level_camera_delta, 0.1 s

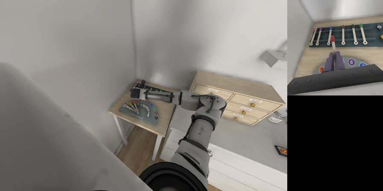R -12 534 571, 14 69 71, 98 0 -19, 9. Camera 1420, 0 70 72, 100 0 0

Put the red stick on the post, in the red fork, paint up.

R484497442499487500491
